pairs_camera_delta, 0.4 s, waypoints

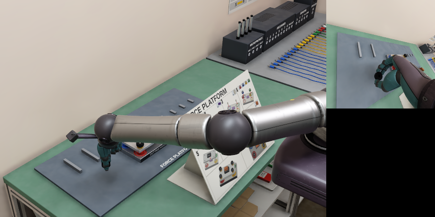R -181 172 1328, -2 85 52, -14 -52 84, 21, tips 15 27 124, 24 62 126, 6 63 125, -10 41 57, -22 41 52. Base. Camera 951, 1 -85 -53

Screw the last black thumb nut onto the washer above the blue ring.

position x=+20 y=-46 z=+67 rotation rx=+0.8 ry=-29.0 rz=-18.0 grip=-15 thumb thumb_x=+3 thumb_y=+15 thumb_z=-4 index index_x=-2 index_y=-9 index_z=-3 middle middle_x=+0 middle_y=-6 middle_z=-3 ring ring_x=-1 ring_y=+1 ring_z=-1 little little_x=+0 little_y=+1 little_z=-1 | base forward=+0 left=+0 turn_left=+0.0
